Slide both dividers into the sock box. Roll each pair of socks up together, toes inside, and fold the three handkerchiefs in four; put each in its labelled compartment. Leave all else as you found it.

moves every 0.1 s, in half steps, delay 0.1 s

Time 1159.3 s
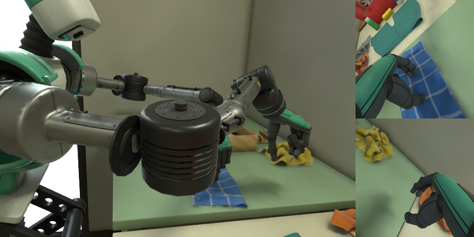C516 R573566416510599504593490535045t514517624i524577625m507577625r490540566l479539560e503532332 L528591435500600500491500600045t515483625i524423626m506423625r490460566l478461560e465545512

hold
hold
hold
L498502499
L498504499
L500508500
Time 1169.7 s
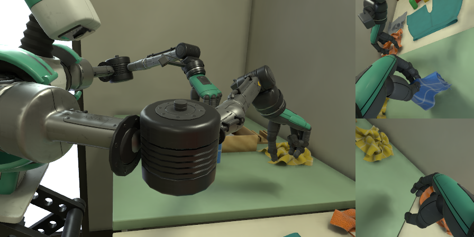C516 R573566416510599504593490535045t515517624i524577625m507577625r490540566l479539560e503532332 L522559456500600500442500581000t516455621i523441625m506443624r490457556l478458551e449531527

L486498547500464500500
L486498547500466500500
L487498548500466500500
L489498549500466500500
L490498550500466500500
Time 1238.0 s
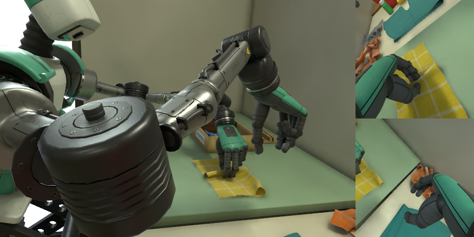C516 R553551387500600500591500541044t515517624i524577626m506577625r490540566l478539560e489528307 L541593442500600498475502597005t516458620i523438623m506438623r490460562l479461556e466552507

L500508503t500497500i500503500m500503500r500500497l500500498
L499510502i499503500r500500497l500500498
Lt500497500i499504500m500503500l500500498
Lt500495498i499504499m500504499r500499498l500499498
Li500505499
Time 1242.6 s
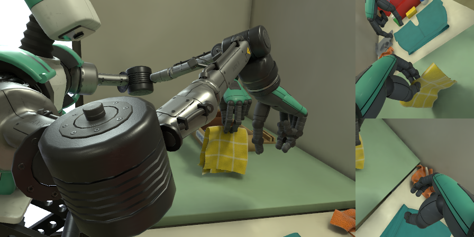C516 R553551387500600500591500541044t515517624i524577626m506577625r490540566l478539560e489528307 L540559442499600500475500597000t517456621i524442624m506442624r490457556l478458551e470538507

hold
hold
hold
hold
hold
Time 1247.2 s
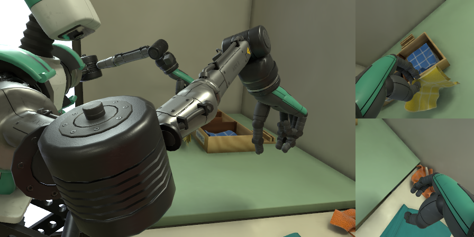C516 R553551387500600500591500541044t515517624i524577626m506577625r490540566l478539560e489528307 L512558504499600500402499480000t517456621i524442624m506443623r490457556l478458551e416532537

hold
hold
hold
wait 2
L509504502
L520508503
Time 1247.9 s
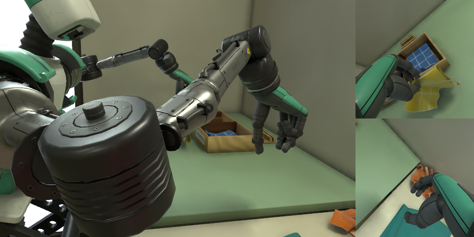C516 R553551387500600500591500541044t515517624i524577626m506577625r490540566l478539560e489528307 L512558504499600500402499480000t517456621i524442624m506443623r490457556l478458551e416532537

L528512503500500503500
L528512503
L528512503499500502500e528502496
L525512503499498502500e522500497
L526510505499498502500
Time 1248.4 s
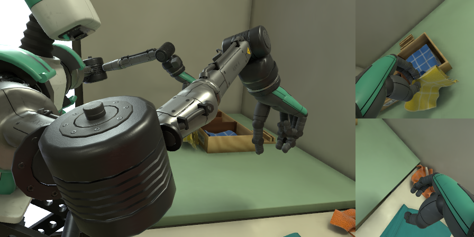C516 R553551387500600500591500541044t515517624i524577626m506577625r490540566l478539560e489528307 L518561505498600500402498480000t517456621i524442624m506443623r490457556l478458551e421533536

L525510503500500503500
L528512503
L526512505499500502500
L526512505499500502500
L525512503499500502500
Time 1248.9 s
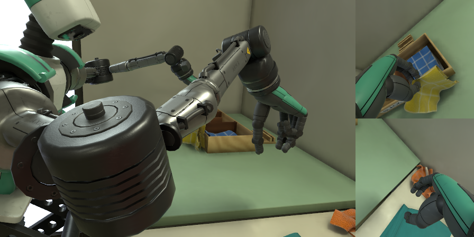C516 R553551386500600500591500541044t515517624i524577626m506577625r490540566l478539560e489528307 L525564506495600499402495480000t517456621i524442624m506443623r490457556l478458551e428535535

L526512502
L526512502500500503500
L525512503
L522512504500500503500
L519512504499500504500
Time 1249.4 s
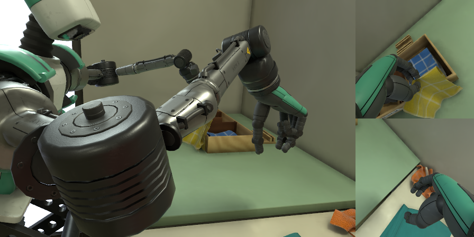C516 R553551386500600500591500541044t515517624i524577626m506577625r490540566l478539560e489528307 L532567507493600499402493480000t517456621i524442624m506443623r490457556l478458551e434536533

L519512504
L519512504499500502500
L519512504499498502500
L520512503499500504500
L520512503
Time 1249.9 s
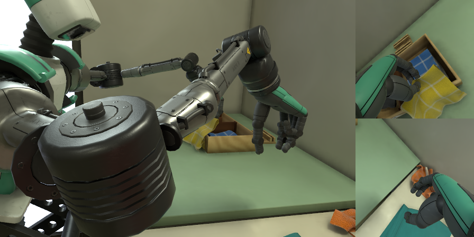C516 R553551387500600500591500541044t515517624i524577626m506577625r490540566l478539560e489528307 L536571508490599498403490480000t517456621i524442624m506443623r490457556l478458551e439538531

L520512503500500503500
L519512504500498503500t500492497
L520512503499500504500
L522514504
L524514505500500503500i499506499m500504499
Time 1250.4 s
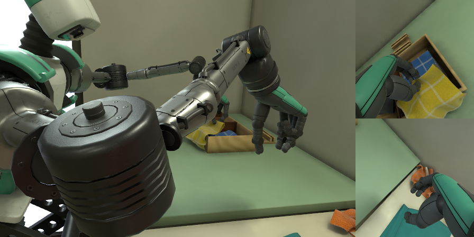C516 R553551387500600500591500541044t515517624i524577626m506577625r490540566l478539560e489528307 L541574509486599497403486480000t517456621i524442624m506443623r490457556l478458551e445539528

L525514506500500503500
L526514505e524496488
L524514505499500502500t500491497i499506498m500504498
hold
L504502501t500490496m500505498
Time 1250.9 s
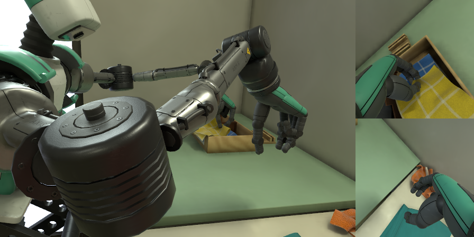C516 R553551387500600500591500541044t515517624i524577626m506577625r490540566l478539560e489528307 L548578510484599497403483480000t517456622i524443625m506444624r490457556l478458551e450539525

Li498507498
hold
Lm499505498
Li499507497
Lt500489496
Lm500505498
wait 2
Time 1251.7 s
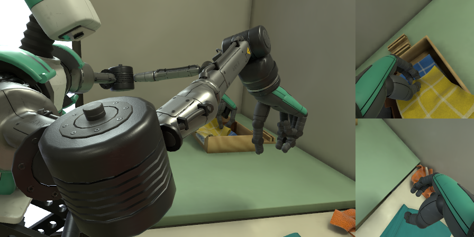C516 R553551387500600500591500541044t515517624i524577626m506577625r490540566l478539560e489528307 L548578510484599497403483480000t517456622i524443625m506444624r490457556l478458551e451539525

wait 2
L503498502500506500500
L506498505500510500500
L508500506500514500500
L506500505501514498500
L506500505500514497500
L506500505500514497500
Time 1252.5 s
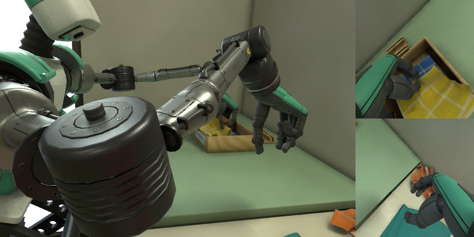C516 R553551387500600500591500541044t515517624i524577626m506577625r490540566l478539560e489528307 L550578511484599498402483488000t517456622i524443625m506444624r490457556l478458551e452539524

L506500505500514497500
L506500505501512498500
L506500505501512498500
L508500503500514500500
L506500505498514499500
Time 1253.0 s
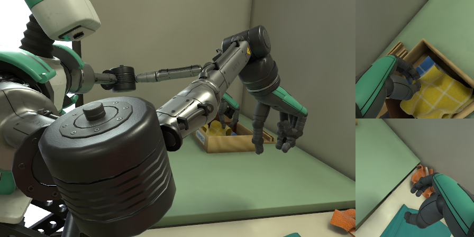C516 R553551387500600500591500541044t515517624i524577626m506577625r490540566l478539560e489528307 L552578512485599500401485499000t517456622i524443625m506444624r490457556l478458551e452540524

L506500505500512497500
hold
hold
hold
hold
L500500500
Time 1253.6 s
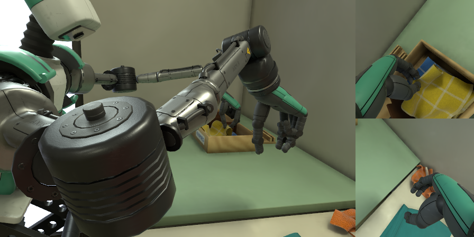C516 R553551386500600500591500541044t515517624i524577626m506577625r490540566l478539560e489528307 L553579513486599501401486507000t517456622i524443625m506444624r490457556l478458551e453540523

L504502501
L507504500500498500500
L510504500
L510504500500498500500
L512504501501498498500
L510504503
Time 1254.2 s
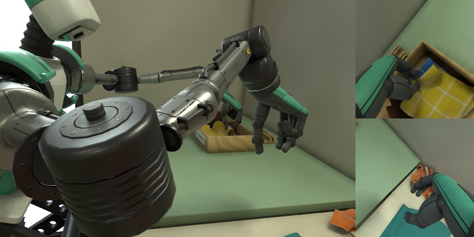C516 R553551387500600500591500541044t515517624i524577626m506577625r490540566l478539560e489528307 L555580513486599501401486506000t517456622i524443625m506444624r490457556l478458551e455540522

L510504503500498497500
L509504502
L509506502500496497500
L510506500
L510506503
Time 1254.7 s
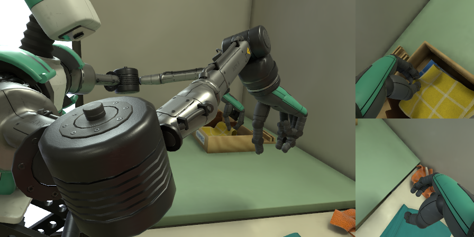C516 R553551387500600500591500541044t515517624i524577626m506577625r490540566l478539560e489528307 L557581514488599500401488504000t517456622i524443625m506444624r490457556l478458551e456541521

L510504503500498500500
L510504503
L510504500500496497500
L510504500
L509504502
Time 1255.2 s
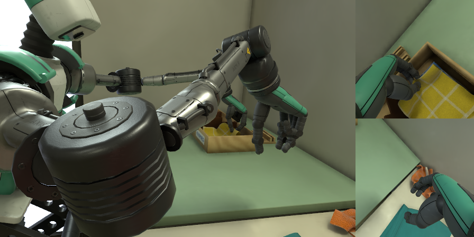C516 R553551387500600500591500541044t515517624i524577626m506577625r490540566l478539560e489528307 L560583514488599500401488502000t517456622i524443625m506444624r490457556l478458551e459541519

hold
hold
hold
hold
L498498499501498498500t500490496
L497496500501498496500t499496499i499504499m500502499r500502502l501501502
